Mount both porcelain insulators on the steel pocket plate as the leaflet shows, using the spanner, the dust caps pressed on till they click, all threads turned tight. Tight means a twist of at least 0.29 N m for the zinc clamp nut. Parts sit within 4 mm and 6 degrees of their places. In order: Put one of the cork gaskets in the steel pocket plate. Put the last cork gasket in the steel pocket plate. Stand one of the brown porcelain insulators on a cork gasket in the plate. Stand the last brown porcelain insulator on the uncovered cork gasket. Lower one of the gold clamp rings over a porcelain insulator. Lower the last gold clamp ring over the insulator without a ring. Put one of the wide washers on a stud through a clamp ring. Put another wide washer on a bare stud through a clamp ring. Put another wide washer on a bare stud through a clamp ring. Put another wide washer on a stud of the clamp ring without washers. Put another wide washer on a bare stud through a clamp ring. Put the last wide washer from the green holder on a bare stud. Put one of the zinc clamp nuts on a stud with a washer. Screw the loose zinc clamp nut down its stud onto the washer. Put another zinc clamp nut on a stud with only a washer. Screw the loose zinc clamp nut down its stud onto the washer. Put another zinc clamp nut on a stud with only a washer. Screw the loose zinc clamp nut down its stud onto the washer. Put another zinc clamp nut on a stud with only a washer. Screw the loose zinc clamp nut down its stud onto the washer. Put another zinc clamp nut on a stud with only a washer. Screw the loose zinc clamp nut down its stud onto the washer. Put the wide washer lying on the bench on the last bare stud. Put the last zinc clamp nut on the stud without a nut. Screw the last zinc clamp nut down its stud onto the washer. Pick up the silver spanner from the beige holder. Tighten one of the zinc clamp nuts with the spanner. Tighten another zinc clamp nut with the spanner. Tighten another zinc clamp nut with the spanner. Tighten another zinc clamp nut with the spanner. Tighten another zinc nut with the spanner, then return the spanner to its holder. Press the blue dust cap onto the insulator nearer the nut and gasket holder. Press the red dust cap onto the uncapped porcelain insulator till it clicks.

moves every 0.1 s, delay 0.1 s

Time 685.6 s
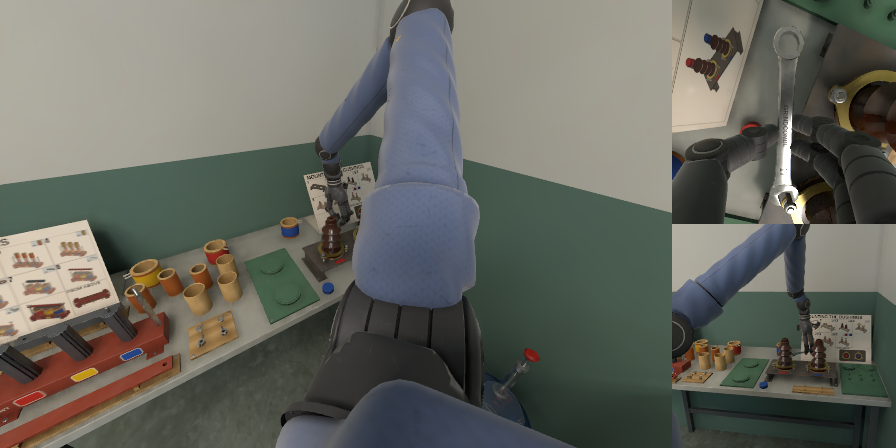C533 R502637469511599503579493439011t500484676i515517678m485518678e540479393 E432532

R484497502500483500500
R486497501500485500500
R490498499500489501500
hold
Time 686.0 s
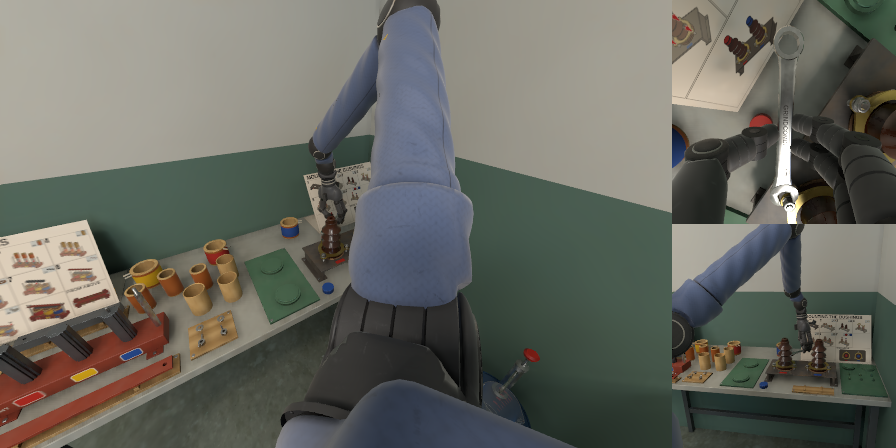C533 R496637470510599504590493457011t500484676i515517678m485518678e535477393 E432532

R500497499
R500497499500500500500
hold
hold
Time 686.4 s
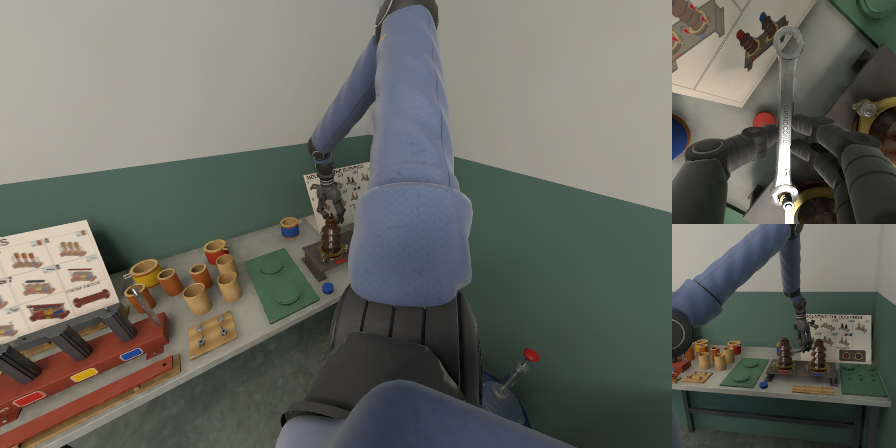C533 R496637470510599504591493458011t500484676i515517678m485518678e535477393 E432532

R501498496
R502499494501501500500
R501499495
R500498495
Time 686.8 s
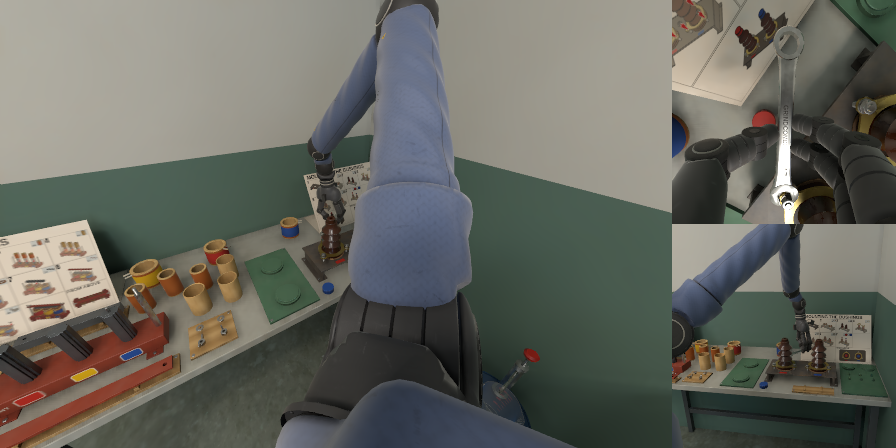C533 R496637469510599505590493458011t500484676i515517678m485518678e536477392 E432532

R500498495
R500498495
R500499495
R500499494
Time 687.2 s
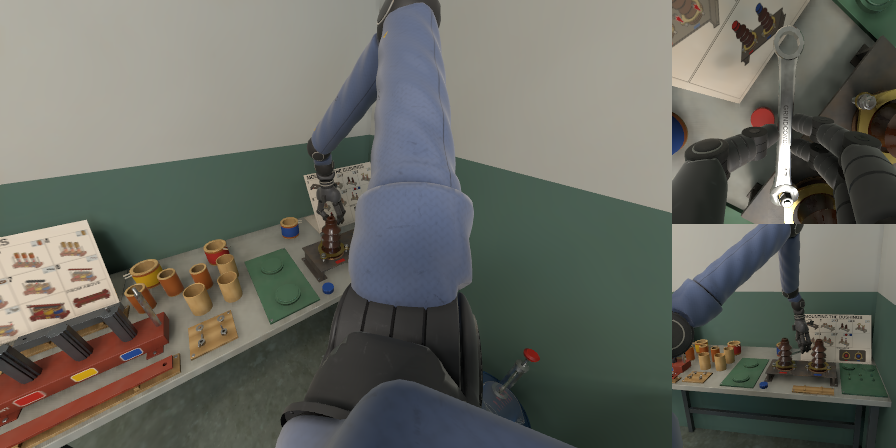C533 R496637468510599505590493458011t500484676i515517678m485518678e536477392 E432532

R500498493
R500498493
R500498494
hold
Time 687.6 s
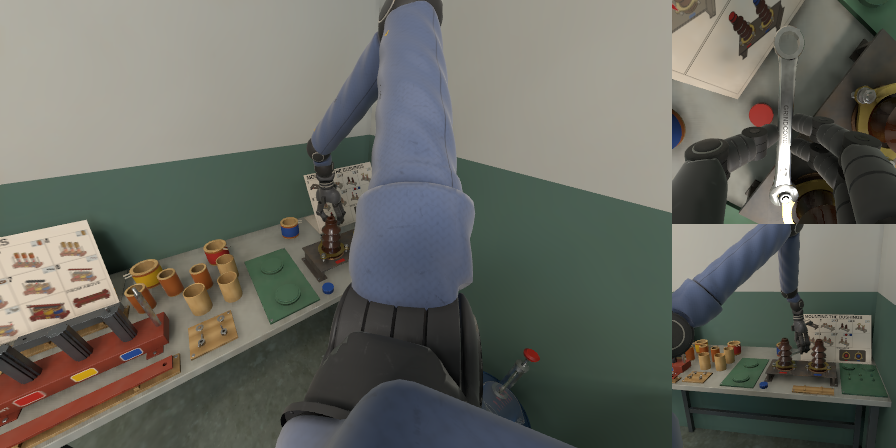C533 R496638465510599505590493458011t500484676i515517678m485518678e537476391 E432532

hold
hold
R501498498500502500500
R503498497500504500500
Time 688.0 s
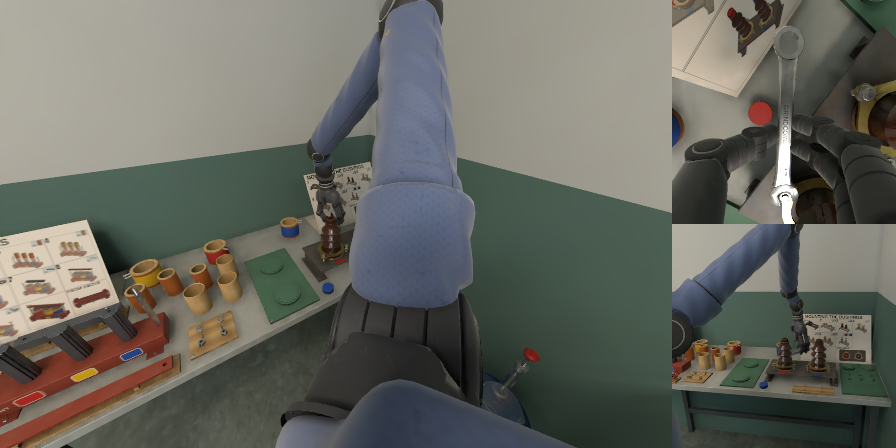C533 R496638465510599505590493456011t500484676i515517678m485518678e537476391 E432532

R504498497500505500500
R505498497500505500500
R505497497500505500500
R504497497500506500500
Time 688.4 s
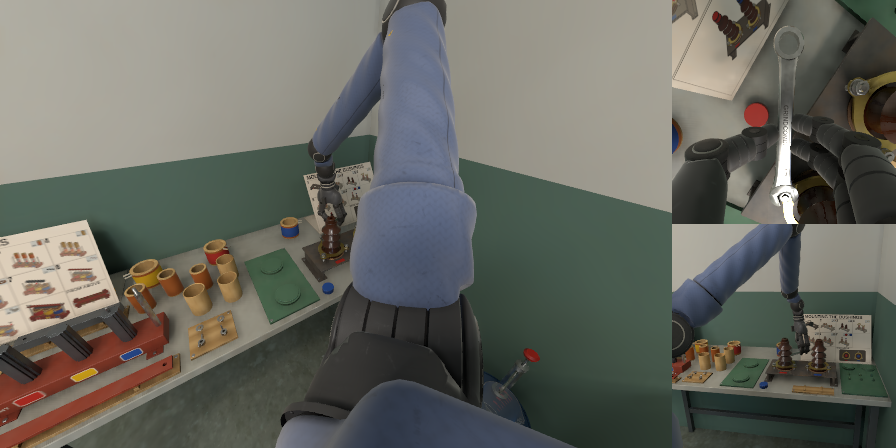C533 R498638464510599504586493450011t500484676i515517678m485518678e539476391 E432532

R504498496500506500500
R505498496500506500500
R505498497500505500500
R504498497500505500500
